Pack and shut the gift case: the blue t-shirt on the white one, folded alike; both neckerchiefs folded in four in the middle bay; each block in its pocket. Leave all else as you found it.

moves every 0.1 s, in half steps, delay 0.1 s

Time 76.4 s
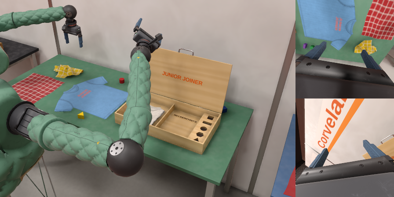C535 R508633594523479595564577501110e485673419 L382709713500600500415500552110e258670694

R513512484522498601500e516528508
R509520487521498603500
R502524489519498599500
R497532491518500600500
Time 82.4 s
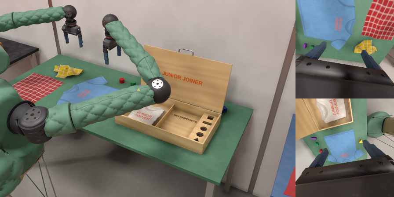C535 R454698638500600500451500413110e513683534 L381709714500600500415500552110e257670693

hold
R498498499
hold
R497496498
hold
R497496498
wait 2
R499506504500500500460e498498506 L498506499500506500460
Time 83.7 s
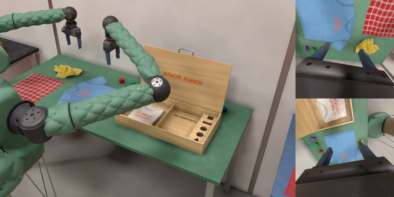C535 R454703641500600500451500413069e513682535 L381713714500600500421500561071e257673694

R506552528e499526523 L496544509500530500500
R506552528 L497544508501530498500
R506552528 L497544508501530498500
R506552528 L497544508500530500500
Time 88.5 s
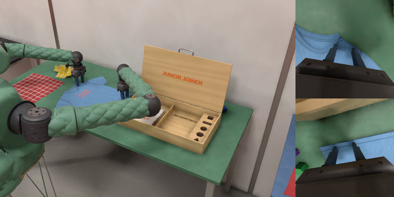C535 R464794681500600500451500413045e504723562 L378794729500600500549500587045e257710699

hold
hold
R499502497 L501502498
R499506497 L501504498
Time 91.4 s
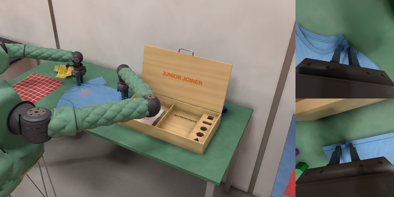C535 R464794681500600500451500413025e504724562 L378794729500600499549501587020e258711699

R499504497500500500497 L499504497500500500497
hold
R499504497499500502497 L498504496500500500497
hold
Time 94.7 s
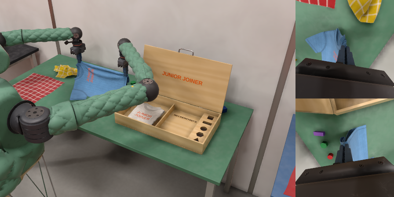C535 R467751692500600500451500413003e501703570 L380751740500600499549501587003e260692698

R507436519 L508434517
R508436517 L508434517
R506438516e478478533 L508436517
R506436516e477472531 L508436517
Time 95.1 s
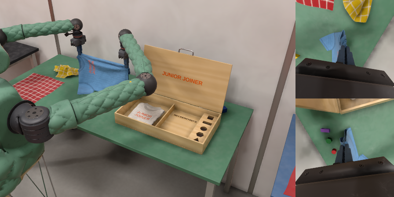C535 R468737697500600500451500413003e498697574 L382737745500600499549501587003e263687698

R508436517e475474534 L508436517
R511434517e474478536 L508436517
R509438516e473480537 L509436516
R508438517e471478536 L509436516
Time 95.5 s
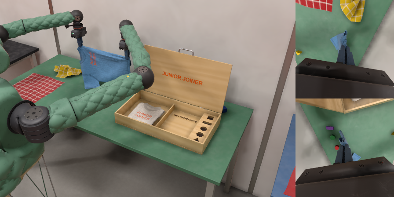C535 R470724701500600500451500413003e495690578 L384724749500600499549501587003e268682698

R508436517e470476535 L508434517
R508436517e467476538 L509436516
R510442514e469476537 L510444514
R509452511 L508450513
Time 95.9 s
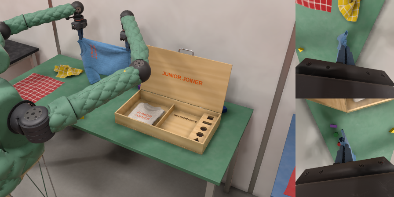C535 R472712705500600500451500413003e490683582 L385712753500600499549501587003e273676697

R506462509 L506460509
R504474505 L504472505
R503486499 L502486501
hold
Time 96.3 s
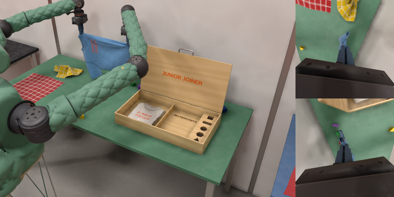C535 R473706707500600500451500413003e488680584 L386706755500600499549501587003e275674696

L501496496
hold
hold
hold
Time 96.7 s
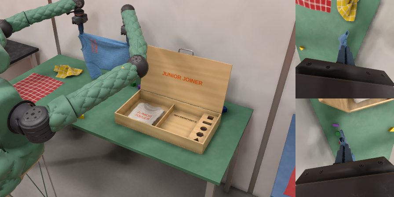C535 R473706707500600500451500413003e488680584 L386706755500600499549500587003e275674697

hold
hold
hold
hold
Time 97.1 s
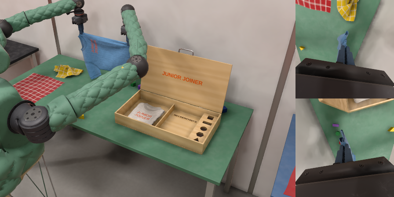C535 R473706707500600500451500413003e488680584 L386706755500600499549500587003e275674697

hold
hold
hold
hold
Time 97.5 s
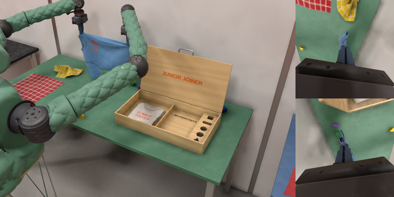C535 R473706707500600500451500413003e488680584 L386706755500600499549500587003e275674697

hold
hold
hold
hold
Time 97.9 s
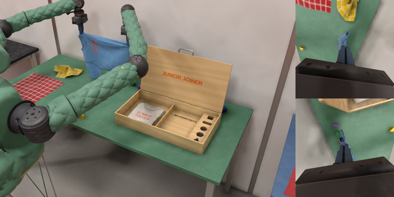C535 R473706707500600500451500413003e488680584 L386706755500600499549500587003e275674697

hold
hold
hold
R494500487504500498500 L496498488504500498500
R489506476507500497500 L488504478507500497500e492506502
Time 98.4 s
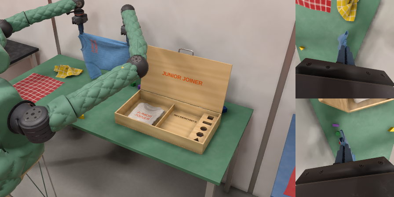C535 R472706707501600501451501413003e489681583 L386706755501600500549499587003e274674696

R484514466507500497500 L482512466508500496500e477508502
R482520459508500496500 L482518459508500496500
R479530455508500496500 L478530457508500496500
R477534456507500497500 L477534456508500496500
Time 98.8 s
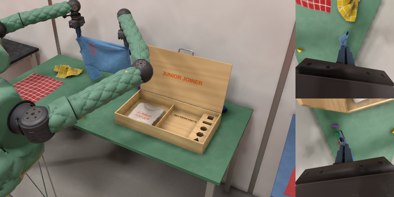C535 R468711699504600507452508413003e496684575 L382711747504600507549492587003e263676696

R477536456507500497500e521528476 L477536456505500496500
R477534456507500497500e520524473 L477536456505500496500
R477536456508500496500e521526468 L477536456508500496500
R478538457511500495500e521528468 L477536456511500495500
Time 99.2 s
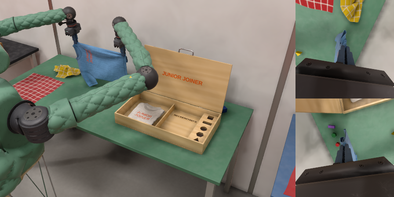C535 R463720690507599512452514414003e502688566 L377719738507599512548486586003e252680695

R478540457511500495500 L478538457511500495500
R479538460508500496500 L479538460508500496500
R480542461508500496500 L479542460508500496500
R480544461507500497500 L479542462508500496500e473524497
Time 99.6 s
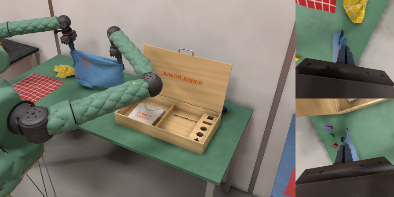C535 R458729682511598519452522415003e506693558 L372729730511598519548478585003e242685693

R480544461507500497500 L480544461508500496500e476520496
R480542461508500496500 L480540461506500494500e479518496
R480544458508500496500 L479542460507500497500
R480542461507500497500 L480540461507500497500
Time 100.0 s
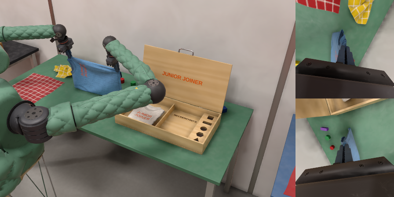C535 R454739673514596524453528416003e510698551 L368739722514596524547472584003e235688691

R482542462507500497500 L480542461508500496500
R479544462508498496500e509522479 L479544462508500496500
R479544460508500496500 L479546462508500496500
R479542462508500496500 L479542462508500496500
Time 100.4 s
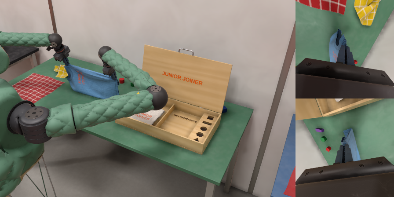C535 R450749666516594530454534418003e512702545 L363749714517594530546466582003e228693689

R480544461508500496500 L479544460508500496500
R482544462508500496500 L480542461507500497500
R480544461507500497500 L480544461505500496500e486518496
R479544462504500498500 L480544461505500496500
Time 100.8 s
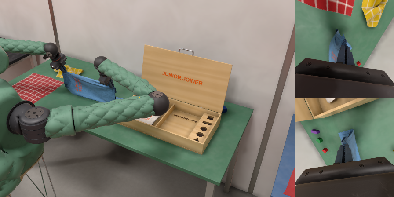C535 R445759658519592535455539420003e514708540 L359759706519592534545461580003e223697687

R480544461504500498500 L479542462504500498500
R480546461505500496500 L480544461506500499500
R480546461505500496500 L480546461507500497500
R479546462507500497500 L478544461505500496500
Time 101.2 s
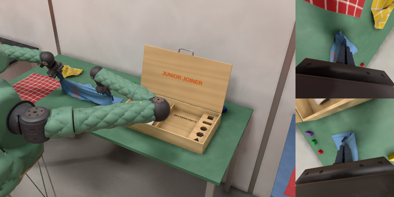C535 R440770649521590538456544421003e515713537 L354770697522590538544456579003e218702686

R479544462507500497500 L479542462505500496500
R480544461507500497500e501524488 L479544462507500497500
R480544461507500497500 L479544462507500497500
R479542462508500496500 L480542461507500497500e492520497
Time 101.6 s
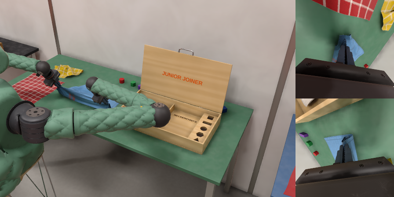C535 R436780641523587543457549424003e515719533 L350780689524588542543452577003e214708684

R479544460e498524496 L479542460e495518497
R480542461e497528493 L479542460503500499500e496520499
R481536463 L481536463
R483532467 L483532467
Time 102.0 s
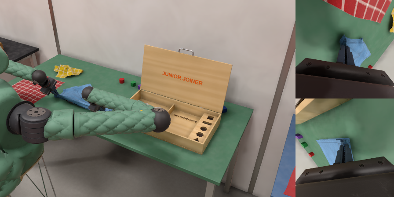C535 R432788634524587544458550424003e515725531 L346788682524587544542450576003e212712682

R487524472 L486524474
R492516480 L489514481
R495506489
L499500494
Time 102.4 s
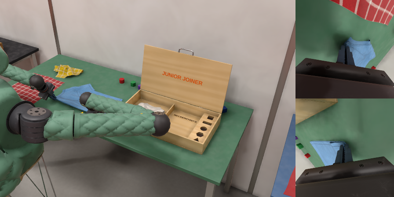C535 R430792630524587544458550424003e515728530 L343792678524587544542450576003e211714681

R499498497
hold
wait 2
R501496498500500500520 L499494497500500500521
R501494498
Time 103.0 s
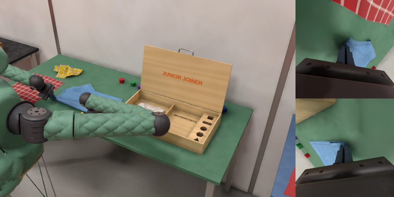C535 R430792630524587544458550424003e515728530 L344792678524587543542450576003e211714681

L501494498
hold
hold
hold
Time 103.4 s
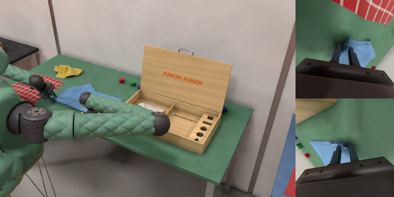C535 R430792630524587544458550424023e515727530 L344792678524587543542450576024e211714681

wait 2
R493486486500500500509 L493488486500500500508
R488474475 L487474477
R488452475499500502500 L488450475
R493434486496500502500 L493432486496500502500
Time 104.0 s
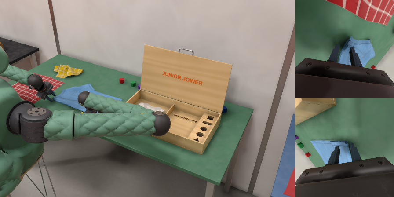C535 R428787627524587543458549424032e515725529 L342787675524587543542450576032e209712680

R504424505489500505500e501454513 L504422505489500505500e506460506
R517426525486500507500e500450519 L517426525484500509500
R526442544483500511500e497456522 L529442543483500511500
R531466551480500513500 L535464552481500511500
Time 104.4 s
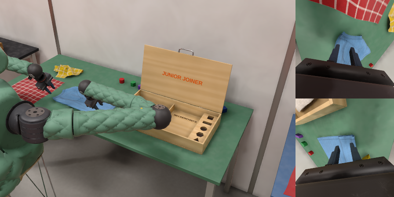C535 R431772632519592535455540420032e516716531 L344772680519592534545460580032e211704682

R533484555480500513500 L547482555480500513500
R532494557481500511500 L557494555480500513500
R532498557482500509500 L565498555482500509500
R532498557484500509500 L565498555486500507500e582492535
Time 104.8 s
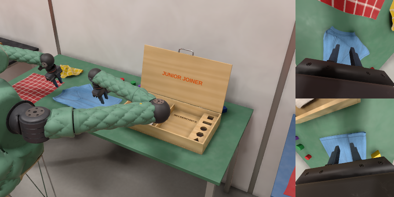C535 R437771644511597520453523415032e514713538 L356771692511597520547477585032e224701688

R530498556487500508500 L565498555488500507500e586492533
R530498556488500507500e485498545 L566498553488500507500e588496530
R530500556489500505500 L564500552488500507500e589502528
R532498557491500506500 L566498553491500506500
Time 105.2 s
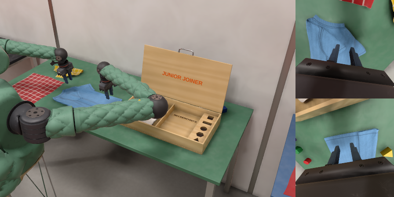C535 R444771657506599510452512413032e512712547 L370771704506599510548488587032e241699695

R530502556491500506500 L566500553491500506500
R530500553491500506500 L564500552491500506500
R526498551492500504500 L560498547492500504500
R523498542493500503500 L550498540493500503500e576504512
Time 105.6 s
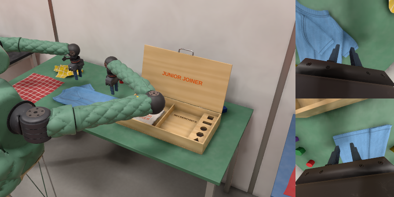C535 R450772670501600503451503413032e508713555 L384772716502600503549497587032e258701699

R516498530494500501500 L538498530496500502500
R513498520496500502500 L526496519497500501500
R505496511 L512496508
L502496501500500500500
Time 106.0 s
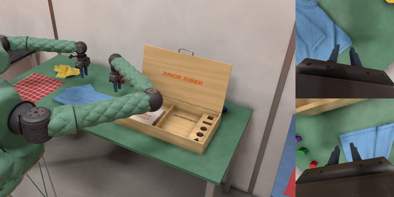C535 R453772675499600500452499412032e506714560 L390772721500600499549500587032e265700700

R499498497
hold
hold
hold
hold
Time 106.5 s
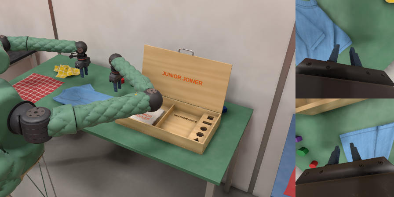C535 R453772675500600500452500413032e506714560 L390772721500600500549500587032e265700700

R500498500
hold
R498496499
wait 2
R499508497e494502513 L503508499
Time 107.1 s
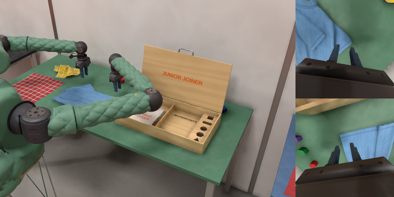C535 R453772675500600500452500413032e506714560 L390772721500600500549500587032e265700700

R501520496e496512507 L506520499
R501534496e494524508 L509536497
R499548494 L513546494
R498554496 L513554494
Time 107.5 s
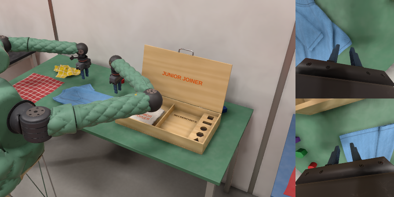C535 R453778675500600500452500413032e506716560 L391778721500600499549500587032e268704700

R499552497 L514552497
R498554496 L507554497
R498552496 L505550496e528526502
R499538497e492520512 L502538497e524520499
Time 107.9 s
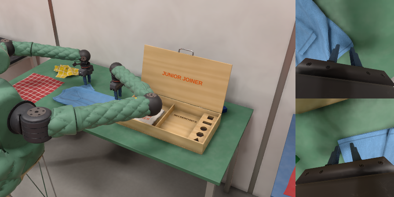C535 R453792674500600500452500413032e505723560 L394792721500600499549500587032e271709700

R499522497 L499522497
R499506497 L498508499
hold
hold
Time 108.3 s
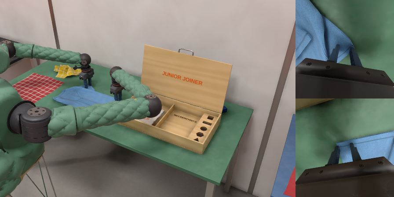C535 R453794674500600500452500413032e505723560 L394794721501600500549500587032e272710700

R499506497500500500497 L498504499499500502497
R498504496
R497504493
R496504492500500500497 L498504499500500500497
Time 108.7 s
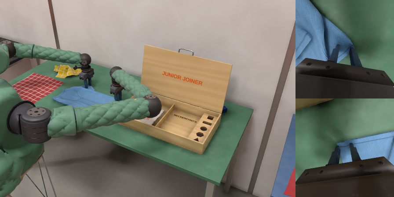C535 R453794674500600500452500413029e505723560 L394794721500600500549500587029e272710700

R496504492
R496506492500500500497 L498504496500498500497
R496506492
R496504492500500500497 L498504499500500500497
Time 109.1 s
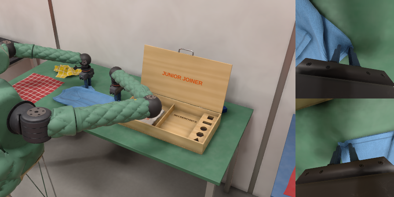C535 R452794673500600500451500413023e506723559 L394794721500600500548500587024e272710700

R496504492
R496506492500500500497 L498504499499500502497
R496506492
R497506493500500500497 L498504496500500500497
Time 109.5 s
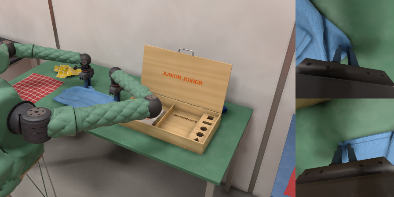C535 R452794672500600500451500413017e506723559 L394794721500600500549500587018e272710700

R497504493
R499506494500500500497 L497504498500500500497
hold
R499504497500500500497 L498504499498500499497
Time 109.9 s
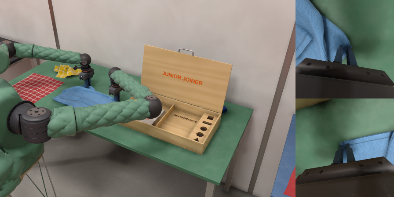C535 R451794672500600500451500413011e506723558 L394794721500600500549500587013e272710700

hold
R499506497500500500497 L498504499499500502497
hold
L498504496500500500497
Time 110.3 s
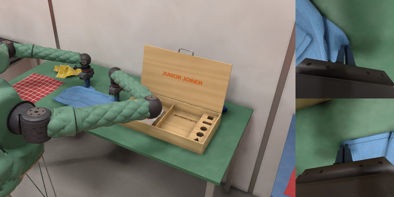C535 R451794672500600500451500413003e506723558 L394794721500600500549500587006e272710700

hold
hold
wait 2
L499504497500500500508
hold
